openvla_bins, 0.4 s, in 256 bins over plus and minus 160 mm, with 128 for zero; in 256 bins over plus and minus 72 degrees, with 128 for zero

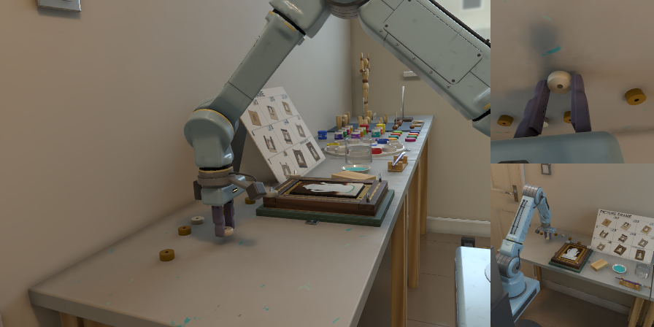R -45 123 770, 8 98 20, -44 21 -87, 28. Base. Camera 304, -7 -98 -20

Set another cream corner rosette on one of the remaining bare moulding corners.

159 79 126 128 128 128 0 128 128 128
